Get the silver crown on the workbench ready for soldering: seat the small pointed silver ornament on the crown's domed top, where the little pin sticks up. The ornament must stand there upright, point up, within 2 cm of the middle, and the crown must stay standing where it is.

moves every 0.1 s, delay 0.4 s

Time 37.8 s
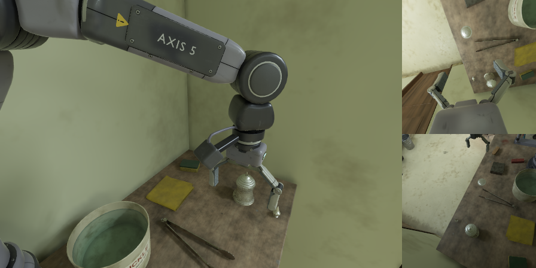C526 R517557313501600500415501552092

hold
R504504505500501498500
R510510513501502495463
R516518521502503492500
R521524528503505490500
R524529532504506488500
R524530533505507488500
R524531532506507488500
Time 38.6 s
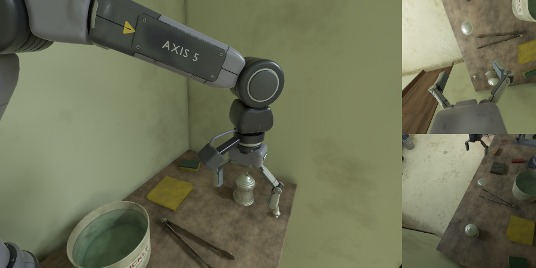C526 R521561319508600501416506554083

R524532530506507488500
R523533530507507488500
R522533530508507489500
R522533529509507489500
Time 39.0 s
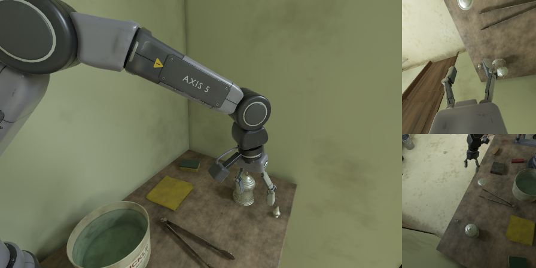C526 R530572331523597506423515562055

R522534529509507489500
R522534528510507490500
R522535529511506490500
R521535528511506490500
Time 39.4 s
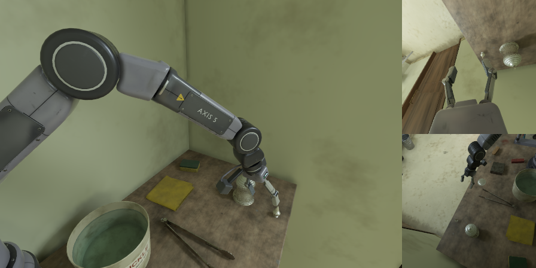C526 R540587344540591513433520572055

R520536527511507491500
R520537526512507491500
R519538525513506491500
R517536523512505492500
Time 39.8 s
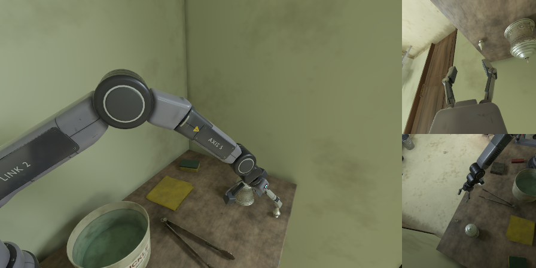C526 R550602357555580522444517581055

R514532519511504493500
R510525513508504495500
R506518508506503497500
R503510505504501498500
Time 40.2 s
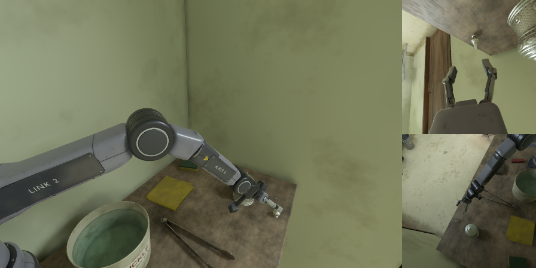C526 R560620370569566530455506589055

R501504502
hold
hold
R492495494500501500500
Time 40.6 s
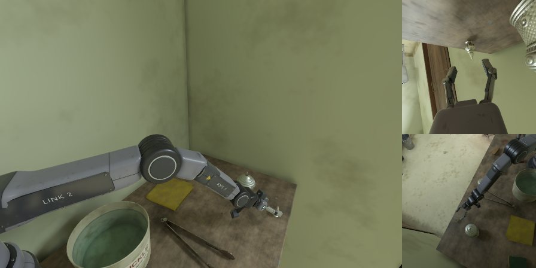C526 R563628374573559533459500591055

R483489488501503501500
R475486486504508503500
R469487488506513505500
R464489490506515506500
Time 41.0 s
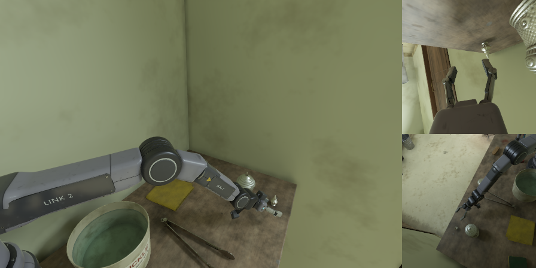C526 R562629374574559534459500591055

R462490491505516507500
R459492493504517507500
R457494495503517507500
R455496496502516507500
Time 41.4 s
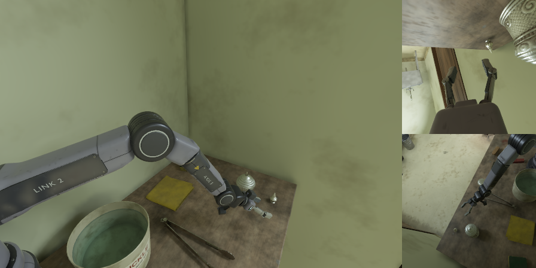C526 R550623368575561527472492596055

R454497497501516508500
R454498498500516508500
R453499499500516508500
R453501500501516509500
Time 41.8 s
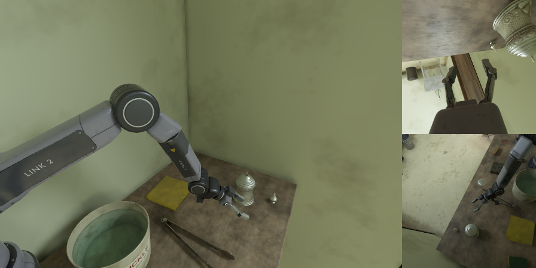C526 R532620365573567512498484599055

R453502500501516509500
R453504501500516509500
R453506501500516509500
R454508501500516509500
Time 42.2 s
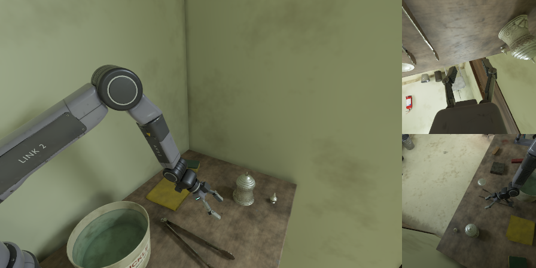C526 R508619364564577494527485595055

R457510501500515509500
R463511501498511508500
R470512500496507505500
R480512500496503503500
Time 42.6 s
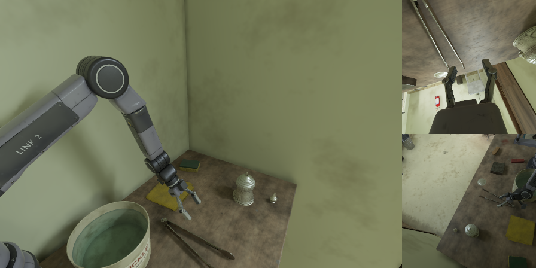C526 R488622365550585481551490586055

R489509500496500501500
R495505500
R499501500499499500500
R500500500
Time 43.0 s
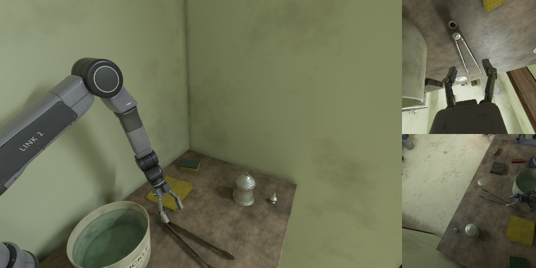C526 R475626365540587472561497579055

hold
R501501499
R507506495501500500500
R513512490502499500500
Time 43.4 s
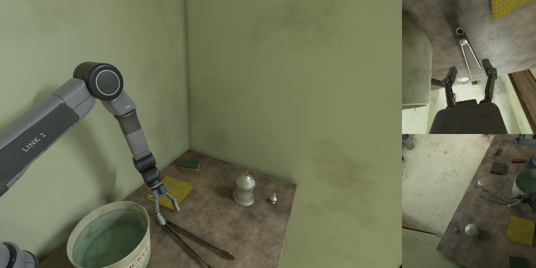C526 R473628365540586470560500580055

R515520488502499500500
R513525489501499500500
R509522492
R505517496499500500500
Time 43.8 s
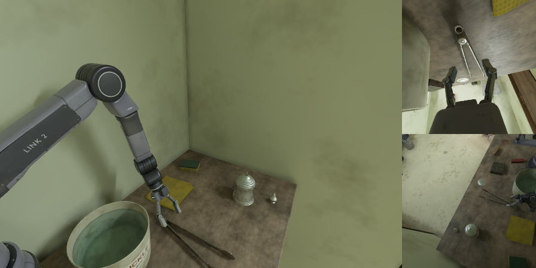C526 R476631363540587471559499580055

R502511499498500500500
R501506500
R500503500
hold
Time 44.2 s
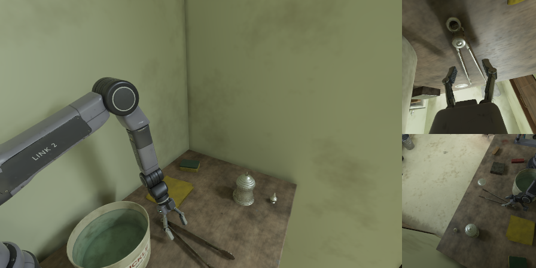C526 R480639359540587472559499581055

hold
R500500500500500500460
R500500500500500500460
R500500500500500500460
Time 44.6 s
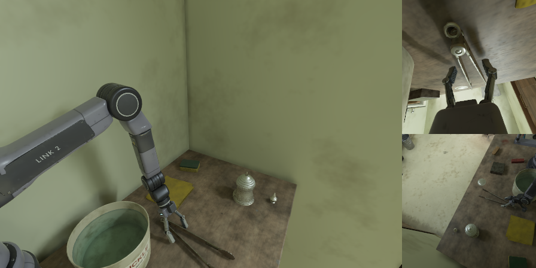C526 R480642359540587471559500581055

R500500500500500500460
R500500500500500500460
R500500500500500500467
hold
hold
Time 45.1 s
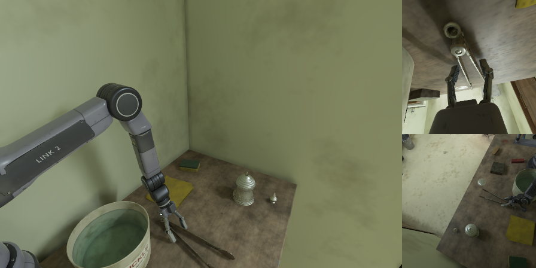C526 R480642359540587471559500581037

hold
hold
hold
hold
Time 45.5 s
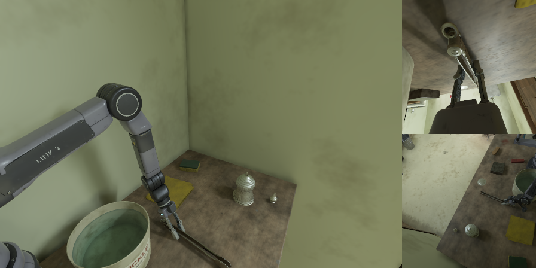C526 R480642359541587471559500581014

R504489503501498500500
R510479506503495501500
R517478507504490503500
R522482508503485504500
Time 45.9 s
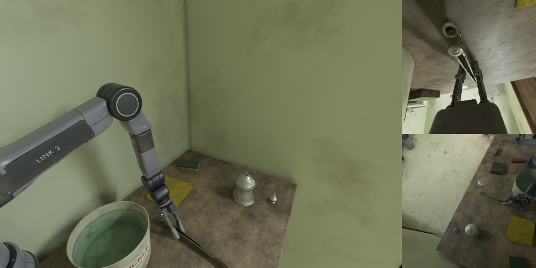C526 R480642359541587471559500581013

R524486507503483504500
R524490506503483504500
R524494504502483503500
R524495503502482502500
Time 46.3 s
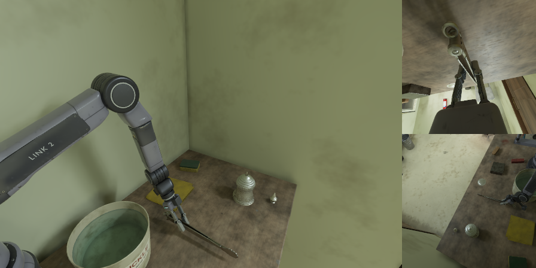C526 R486634362540589479549498587013

R524496502501482502500
R523498501501482501500
R523500499501482500500
R523500498501482500500
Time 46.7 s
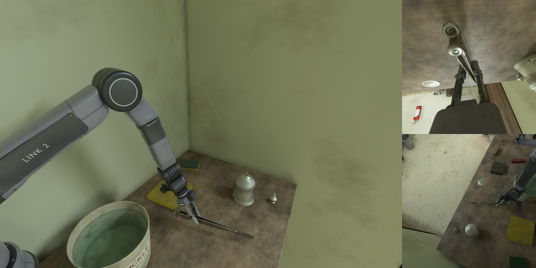C526 R498630364539592495521496598013

R523500497501482499500
R523501497501482498500
R523502496501483497500
R523503495501483497500
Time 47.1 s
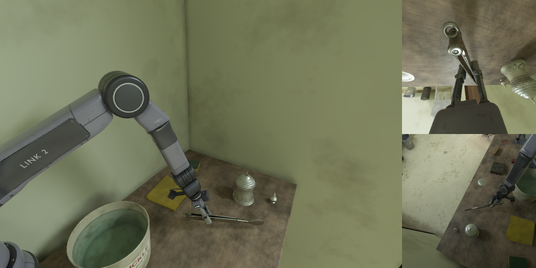C526 R507630364537593506497495600013

R523504494501483496500
R523504492501483495500
R522505491501483494500
R521507491501483494500
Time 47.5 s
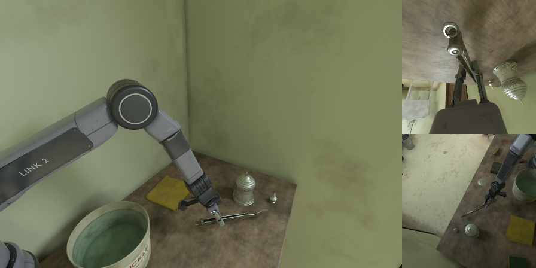C526 R516631362536592517470494595013

R519509491500485494500
R515510492500488495500
R510511494500491497500
R506510496500495498500
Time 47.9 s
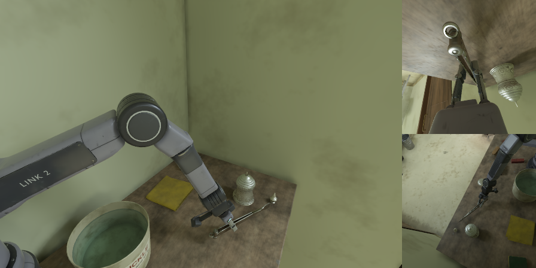C526 R526633359536589528446496584013

R503506498500498499500
hold
hold
R500502500
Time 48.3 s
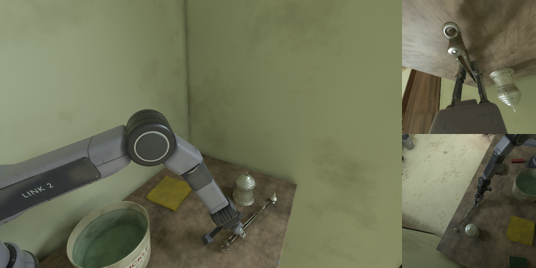C526 R532639355536587534432500573013

R500505500
R501505501
R501504501501499500511
hold
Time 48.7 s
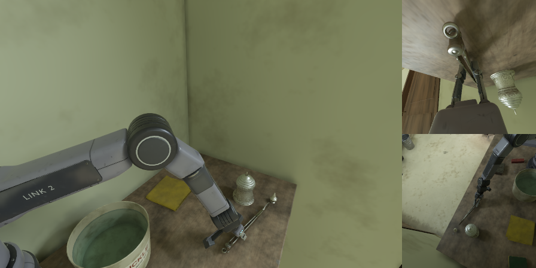C526 R532639355536587534431500573013

R500500499500500500500
hold
R500500500
hold
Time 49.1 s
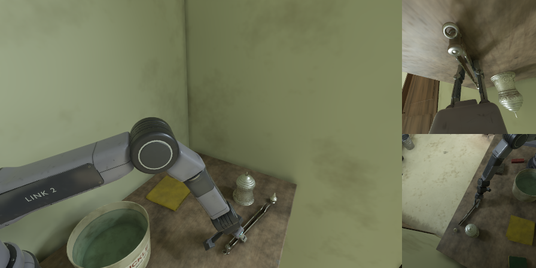C526 R532642355536587535431500572022

hold
R504500504
R508500509
R509500511
R509500510
R507500508
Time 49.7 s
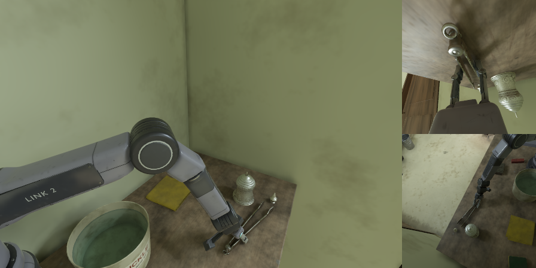C526 R532642355536587535431500572025

R505500505
R503500502
hold
hold
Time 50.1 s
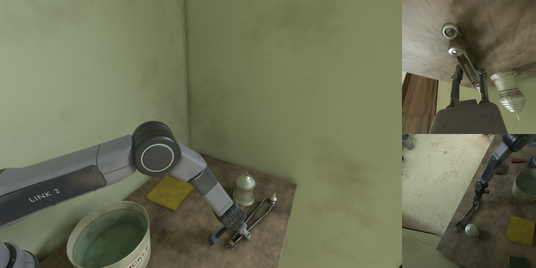C526 R536642359536587535431500572026

R505500505
R510500510
R512500511
R512500511
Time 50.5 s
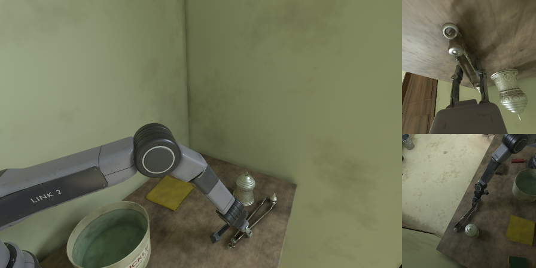C526 R537642360536587535431500572025

R509500509
R507500506
R504500503
hold
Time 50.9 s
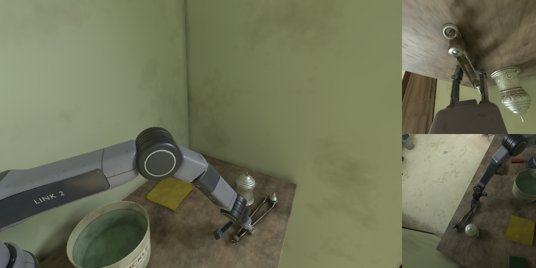C526 R541642364536587535431500572026

hold
R500499500500500500490
R500499500499500500490
R500500500500500500490
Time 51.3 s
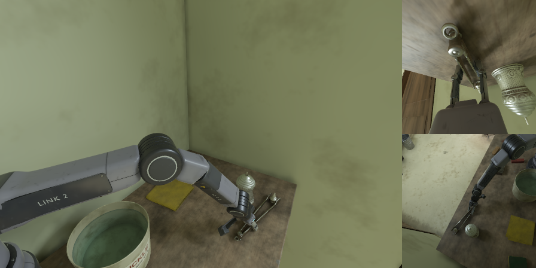C526 R544642367536587535431500572026

hold
hold
hold
R500499500500500500490
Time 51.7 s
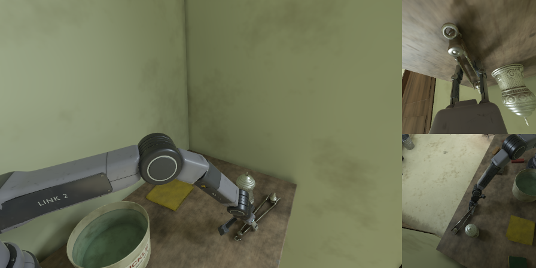C526 R544642367536587535431500572025

R500499500500500500490
R500500500500500500490
R500500500
hold
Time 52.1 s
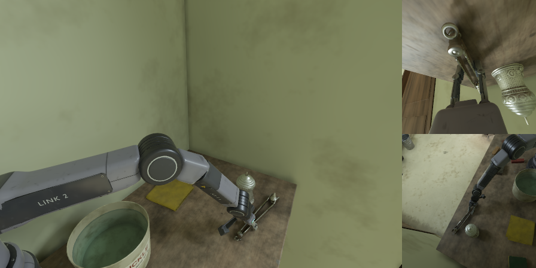C526 R544642367536587535431500572022

hold
R499496499
R497493496
R494492491
R490493485
